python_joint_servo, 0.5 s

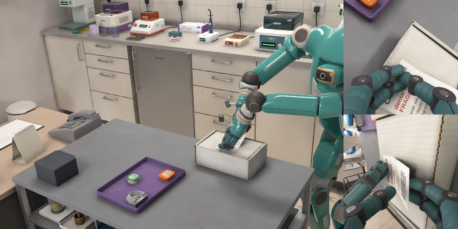R joints 41 38 -27 117 -144 70 24, 538 -94 120, 64 43 -64, -58 -29 -76, 17, tips 0 -16 146, 12 19 147, -12 17 147. L joints 85 25 -63 59 -97 59 -78, 624 -62 101, 24 -47 -85, -60 -76 25, 0, tips 0 7 145, 12 -3 146, -12 2 142. Torso joints 471. Base. Camera 1425 1034 853, -43 -80 -41, -87 50 -7
right.servo_j([0.708, 0.662, -0.463, 2.042, -2.507, 1.213, 0.427])
right.gripper.move(0.017)
right.move_thumb(0.000, -0.016, 0.146)
right.move_index(0.012, 0.019, 0.147)
right.move_middle(-0.012, 0.017, 0.147)
left.servo_j([1.488, 0.433, -1.092, 1.037, -1.696, 1.029, -1.355])
left.gripper.move(0.000)
left.move_thumb(0.000, 0.007, 0.145)
left.move_index(0.012, -0.003, 0.146)
left.move_middle(-0.012, 0.002, 0.142)
torso.move(0.471)
base.move(0.000, 0.000, 0.000)

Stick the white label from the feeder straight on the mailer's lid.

right.servo_j([0.673, 0.689, -0.446, 2.102, -2.501, 1.229, 0.440])
right.gripper.move(0.014)
right.move_index(0.012, 0.015, 0.147)
right.move_middle(-0.012, 0.015, 0.147)
left.servo_j([1.483, 0.430, -1.096, 1.031, -1.701, 1.025, -1.358])
left.move_thumb(0.000, 0.006, 0.144)
left.move_middle(-0.012, -0.006, 0.146)
